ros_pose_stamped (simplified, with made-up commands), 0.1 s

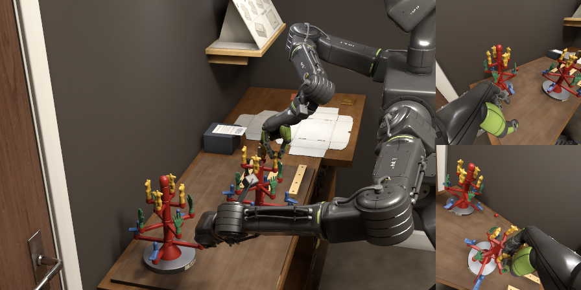R 370 23 231, 3 0 -100, 100 -8 3, 4, tips 14 35 124, 22 53 125, 5 55 125, -10 43 56, -22 42 51. L 414 352 165, -19 -58 -79, -95 31 0, 23, tips 15 -20 125, 15 -73 125, 7 -43 74, -10 -41 66, -22 -39 60. Base. Camera 82 1457 926, 27 -87 -42, -96 -29 -3
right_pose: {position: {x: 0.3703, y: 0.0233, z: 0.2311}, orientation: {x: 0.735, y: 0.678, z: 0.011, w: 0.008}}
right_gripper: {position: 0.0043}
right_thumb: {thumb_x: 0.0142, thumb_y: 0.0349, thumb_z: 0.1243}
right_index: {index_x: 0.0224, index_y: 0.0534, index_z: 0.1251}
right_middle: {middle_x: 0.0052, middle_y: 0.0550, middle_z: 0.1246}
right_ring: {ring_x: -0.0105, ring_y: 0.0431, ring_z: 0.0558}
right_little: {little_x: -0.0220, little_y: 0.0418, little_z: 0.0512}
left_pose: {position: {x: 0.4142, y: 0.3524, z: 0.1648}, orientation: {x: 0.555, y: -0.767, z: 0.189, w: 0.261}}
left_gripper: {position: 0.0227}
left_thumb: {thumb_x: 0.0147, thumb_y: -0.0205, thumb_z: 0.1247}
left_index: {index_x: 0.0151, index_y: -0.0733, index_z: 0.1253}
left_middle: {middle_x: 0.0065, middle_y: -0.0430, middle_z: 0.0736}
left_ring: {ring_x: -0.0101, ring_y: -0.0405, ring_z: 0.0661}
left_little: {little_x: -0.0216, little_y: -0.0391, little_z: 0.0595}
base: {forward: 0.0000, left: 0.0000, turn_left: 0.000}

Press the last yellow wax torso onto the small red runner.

right_pose: {position: {x: 0.3708, y: 0.0229, z: 0.2298}, orientation: {x: 0.735, y: 0.678, z: 0.010, w: 0.008}}
right_gripper: {position: 0.0065}
right_thumb: {thumb_x: 0.0142, thumb_y: 0.0328, thumb_z: 0.1243}
right_index: {index_x: 0.0224, index_y: 0.0559, index_z: 0.1250}
right_middle: {middle_x: 0.0052, middle_y: 0.0570, middle_z: 0.1245}
right_ring: {ring_x: -0.0107, ring_y: 0.0435, ring_z: 0.0556}
right_little: {little_x: -0.0212, little_y: 0.0409, little_z: 0.0520}
left_pose: {position: {x: 0.4144, y: 0.3524, z: 0.1646}, orientation: {x: 0.556, y: -0.767, z: 0.188, w: 0.261}}
left_gripper: {position: 0.0229}
left_thumb: {thumb_x: 0.0148, thumb_y: -0.0205, thumb_z: 0.1247}
left_index: {index_x: 0.0157, index_y: -0.0727, index_z: 0.1254}
left_middle: {middle_x: 0.0062, middle_y: -0.0436, middle_z: 0.0736}
left_ring: {ring_x: -0.0101, ring_y: -0.0406, ring_z: 0.0658}
left_little: {little_x: -0.0210, little_y: -0.0392, little_z: 0.0590}
base: {forward: -0.0001, left: 0.0000, turn_left: 0.000}
